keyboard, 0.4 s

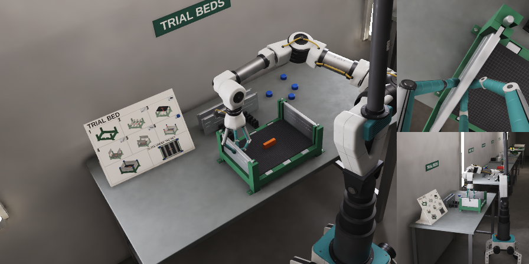R -17 1232 1262, -3 100 -2, 85 3 53, 6, tips 0 -12 196, 5 6 196, -6 6 196. Base. Camera 1368, -9 66 75, 99 14 0

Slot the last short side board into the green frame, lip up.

> a1 r14 z38 thumb 0 -20 3 index 22 10 3 middle -21 10 3
